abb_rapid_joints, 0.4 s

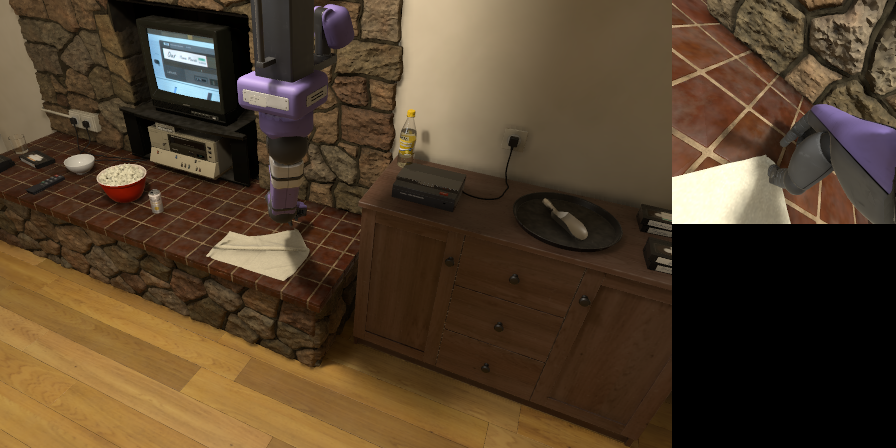R joints -40 23 53 30 -43 12, 503 295 62, -3 0 -100, 100 1 -3, 15, tips 15 24 122, 15 71 123, 6 36 87, -9 32 79, -18 32 70. Torso joints 164. Base. Camera -991 -626 1241, 75 35 -56, 45 -89 3
MoveAbsJ [-39.7,23.5,52.9,29.9,-43.4,12.1], vmax, fine, tool0;
g_MoveTo 14.8;
Set_thumb [15.2,23.6,121.9];
Set_index [15.3,70.6,123.1];
Set_middle [6.0,36.3,86.9];
Set_ring [-8.6,31.5,78.8];
Set_little [-18.0,32.3,70.2];
Set_torso [164.4];
Set_base [0.0,0.0,0.0];

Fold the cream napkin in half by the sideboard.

MoveAbsJ [-39.7,28.3,39.0,28.1,-35.8,18.7], vmax, fine, tool0;
g_MoveTo 7.4;
Set_thumb [15.2,28.4,121.9];
Set_index [15.3,64.3,122.5];
Set_middle [6.0,36.3,87.1];
Set_ring [-8.6,31.3,78.2];
Set_little [-17.6,32.7,71.0];
